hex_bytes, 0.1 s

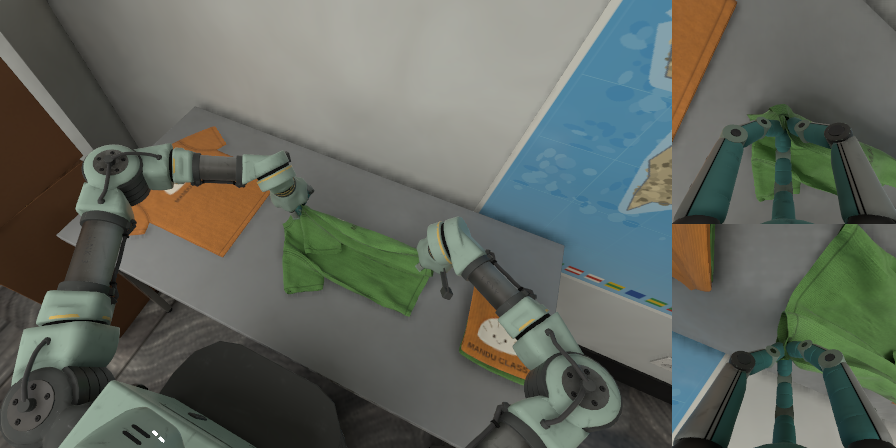R 262 768 387, 15 94 32, -90 0 43, 3, tips 0 -6 147, 9 6 147, -10 7 147. L -79 770 546, 15 94 31, 80 -30 52, 1, tips 0 11 144, 6 -5 142, -5 -4 142. Base. Camera 888, 2 85 53, 100 -3 0

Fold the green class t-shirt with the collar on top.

7BB8038838037DF800CCB80080080080080080080080080082883E8827E9811803F10800800800800800800800800800800800800
